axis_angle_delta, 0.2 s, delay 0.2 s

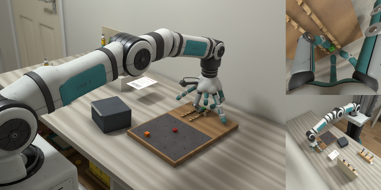R 824 -6 27, 5 0 -100, 100 -5 5, 36, tips 0 -26 132, 113 -36 129, 15 21 133, -15 20 133, -113 -37 129. Base. Camera -110 -565 622, 64 62 -46, 71 -70 3

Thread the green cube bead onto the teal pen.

position: 0.0 0.1 -0.2; rotation: 0.39 -0.92 0.04 0.1; gripper: 3.1; thumb: 0.0 0.4 0.0; index: 0.0 -0.1 0.0; middle: -0.2 -0.3 0.0; ring: 0.2 -0.3 0.0; little: 0.0 0.0 0.0
